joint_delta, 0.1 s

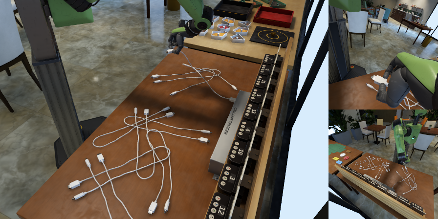R joints -50 138 89 66 70, 408 -311 993, -32 0 -95, 0 100 0, 6, tips 18 32 106, 18 61 108, 6 45 63, -10 43 55. Torso joints 687. Base. Camera -4 -1239 1536, 29 70 -65, 93 -37 1

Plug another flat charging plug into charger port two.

R501500500500500494t501516491i504482489m500500500r500500500 B506500513
